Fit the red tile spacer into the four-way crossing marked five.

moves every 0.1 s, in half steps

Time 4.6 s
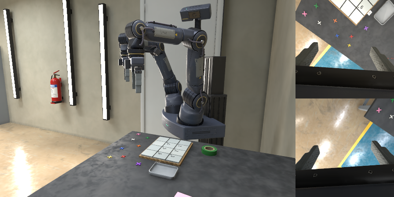C510 R468527533500600500520500402110e513476597 L489530444500600500520500402110e555474487

R502498504 L502498504500500500460
L501504502499500503460
L502514499498498505460
L502534495497494508460
L500554491495492513460
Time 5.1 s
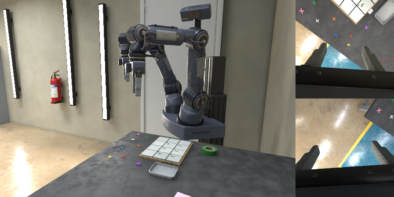C510 R468527533500600500520500402110e513476597 L489535443496600499522500403070e557474487

L496574487493490519460
L492586484491488522462
L489592481490486525500
L486590480491486527500
L482588480492486524500
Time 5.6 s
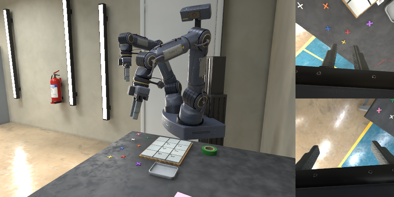C510 R468527533500600500520500402110e513476597 L486559438475596489534498406032e560473487

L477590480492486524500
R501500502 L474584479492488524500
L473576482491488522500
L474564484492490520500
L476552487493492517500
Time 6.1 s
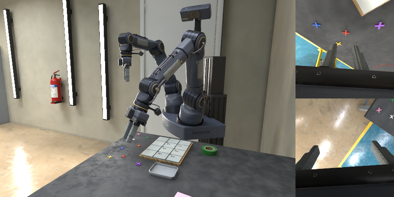C510 R468527533500600500520500402110e513476597 L479578433461590480543499410032e553477481

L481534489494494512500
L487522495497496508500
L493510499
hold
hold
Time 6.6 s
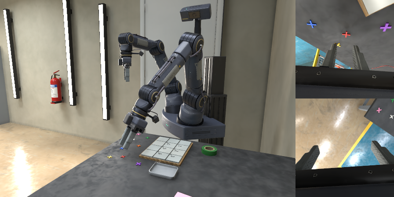C510 R468527533500600500520500402110e513476597 L476584431456587477546500411032e549480478

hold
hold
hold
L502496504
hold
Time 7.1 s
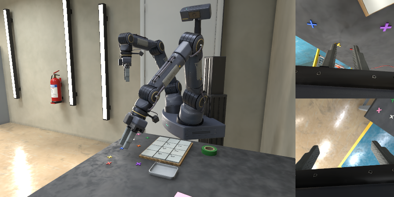C510 R468527533500600500520500402110e513476597 L476584431456587477546500411032e549480478

hold
hold
hold
L493498490
L482498476500496500500
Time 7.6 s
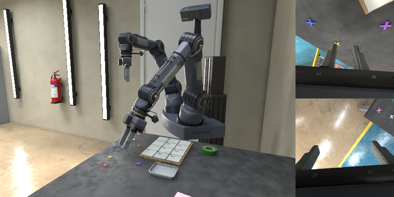C510 R468527533500600500520500402110e513476597 L475584429456587477546500411032e549480477

L465500455500492500500
L451500439498490501500
L448504438498492501500
L454506447500492500500
L469506464500494500500
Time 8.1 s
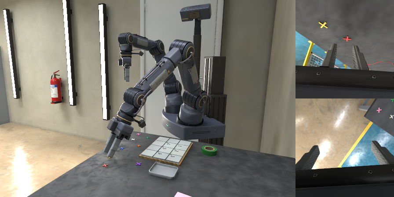C510 R468527533500600500520500402110e513476597 L463586415458587474553500415032e538489472

L482504482
R504498503 L495502494498498501500
hold
L501498502
hold
L500500500
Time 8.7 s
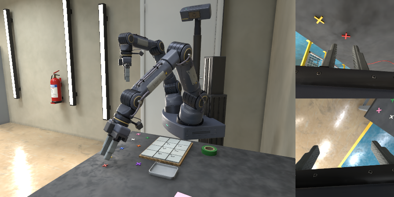C510 R468527533500600500520500402110e513476597 L461586413458587473554500416032e535491471

L496520497
L493538495
L495540498500502500500
L500528500
L503512501
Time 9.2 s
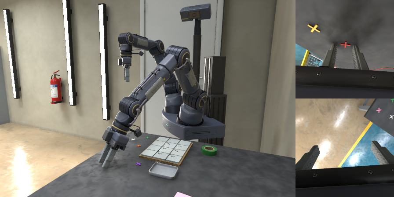C510 R468527533500600500520500402110e513476597 L460594412458587473553500415032e533495468

hold
hold
L504502503500500500493
L504498503
L504496503
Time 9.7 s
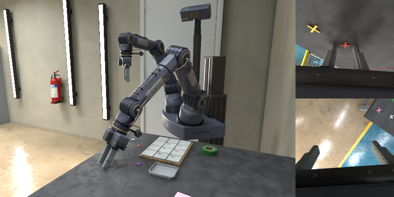C510 R468527533500600500520500402110e513476597 L460594412458586473553500415032e533495468

hold
hold
hold
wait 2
L501498502500500500491
hold
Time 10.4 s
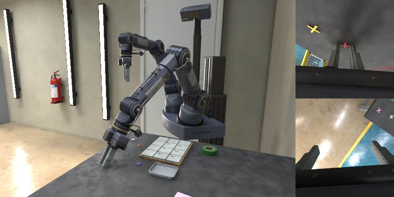C510 R468527533500600500520500402110e513476597 L460594412458587473553500415019e533495468

hold
hold
L501498502500500500496
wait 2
L506486504500496500500
L512472507500492500500
L530460521500488500500
L550454534500484500500
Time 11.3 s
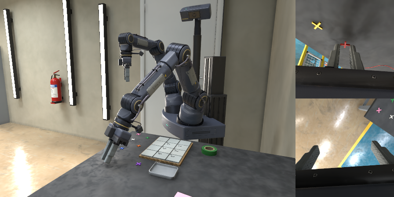C510 R468527533500600500520500402110e513476597 L463589414459587471558500418019e535491471

L566460544500480500500
L575470550500478500500
L579480553500478500500
L581486552499478498500
L581492552499478498500
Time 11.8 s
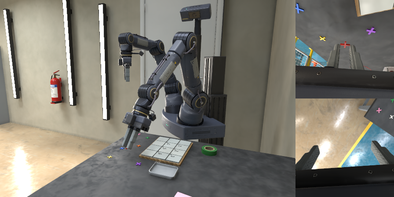C510 R468527533500600500520500402110e513476597 L482582426465586464572500431019e544477486

L582494554500476500500
L582498554500476500500
L579502553500478500500
L578508551499478498500
L578512551499478498500
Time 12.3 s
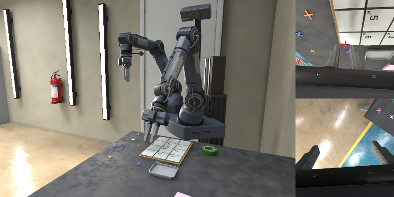C510 R468527533500600500520500402110e513476597 L503583440473586457585500448019e549469502

L566514544500482500500
L552518535500486500500
L535518521499488498500
L517516512
L507508505502498499500
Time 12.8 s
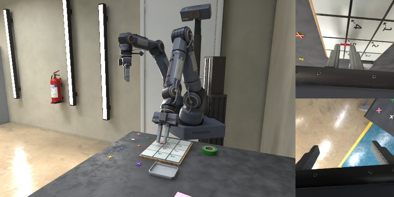C510 R468527533500600500520500402110e513476597 L515587447479586454591500458019e543469510

L504502503
hold
hold
L503504501498498501500
L503508501
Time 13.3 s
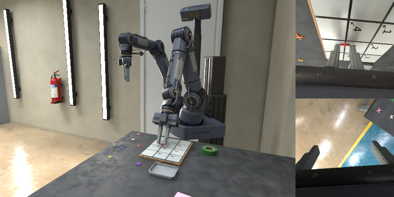C510 R468527533500600500520500402110e513476597 L515589447479587454591500459019e543469510

L501508502
L501504502
L503504501
L502504504
hold
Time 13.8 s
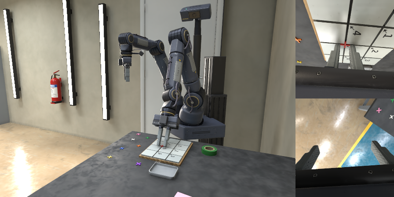C510 R468527533500600500520500402110e513476597 L515590447479586454591500459019e540470509

L501500502
hold
hold
L501498502500500500510
L501498502500500500509
hold
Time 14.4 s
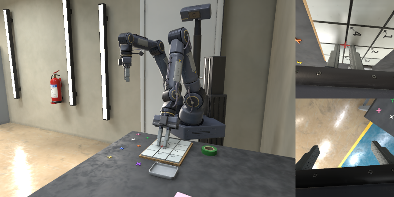C510 R468527533500600500520500402110e513476597 L515591447480587454591500459019e539471509

hold
hold
hold
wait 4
L503484505
L504468509
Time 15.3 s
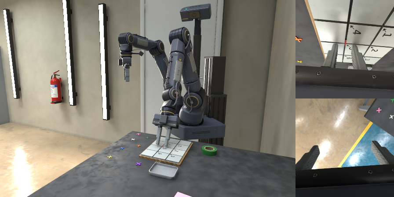C510 R468527533500600500520500402110e513476597 L515589448480587454591500459028e541470509

L507454514
L510448520
L512448525
L513448527
L515444531e556492566
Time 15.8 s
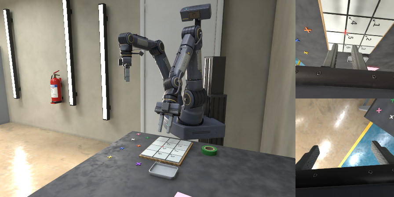C510 R468527533500600500520500402110e513476597 L518576453479587454591500459028e558465520

L513448531e543498570
L510460526e533502555
L508476516
L505488506
hold
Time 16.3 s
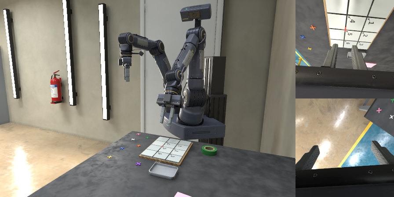C510 R468527533500600500520500402110e513476597 L520568458479587454591500459028e566465532

hold
L501498502
hold
hold
hold
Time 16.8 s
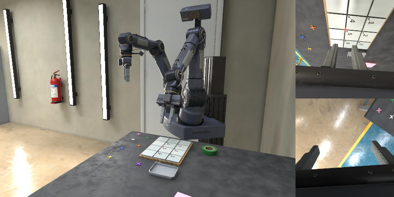C510 R468527533500600500520500402110e513476597 L520568458480587454591500459028e566465532

hold
hold
hold
hold
hold
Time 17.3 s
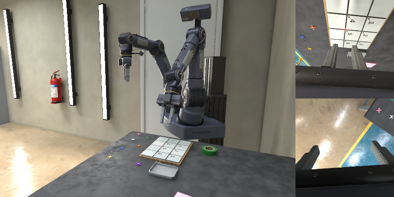C510 R468527533500600500520500402110e513476597 L520568458480587454591500459028e566465532

done
